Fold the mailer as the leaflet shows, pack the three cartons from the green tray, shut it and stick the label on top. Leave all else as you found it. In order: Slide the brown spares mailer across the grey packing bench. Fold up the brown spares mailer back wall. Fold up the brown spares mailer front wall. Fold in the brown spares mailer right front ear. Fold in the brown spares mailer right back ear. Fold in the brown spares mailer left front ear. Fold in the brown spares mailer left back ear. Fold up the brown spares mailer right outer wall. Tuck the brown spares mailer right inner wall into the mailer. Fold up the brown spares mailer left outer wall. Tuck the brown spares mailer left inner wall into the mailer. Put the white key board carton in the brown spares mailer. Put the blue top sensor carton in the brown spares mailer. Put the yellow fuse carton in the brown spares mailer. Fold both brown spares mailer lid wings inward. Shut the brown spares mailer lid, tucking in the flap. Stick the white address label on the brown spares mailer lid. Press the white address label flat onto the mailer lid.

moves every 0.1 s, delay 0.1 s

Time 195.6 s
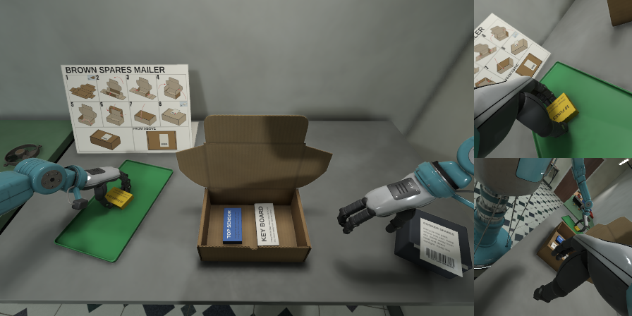C544 R568612313499600500400499501076t515501625i521593625m504593626e630559256 L411642353500600500458500409046t515485625i521424626m504424626e379570267 E500545

Lt501492499i500503499m500502499
Lt501490499
Li500505499m500503499
hold
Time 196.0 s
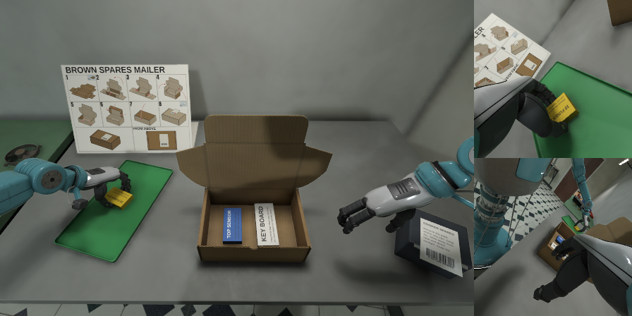C544 R568612313499600500400499501076t515501625i521593625m504593626e630559256 L411642353500600500458500409044t515484624i521425625m504425625e379570267 E500545

Lt500492499
Lm500503500
hold
L500497500
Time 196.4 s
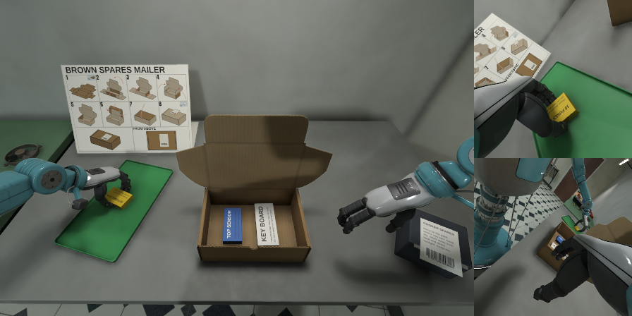C544 R568612313499600500400499501076t515501625i521593625m504593626e630559256 L411642353500600500458500409044t515484624i521425625m504425625e379570267 E500545

L500485500500501500500
L501471499500502500500
L511467491500509500500e491483496
L523471482499517500500
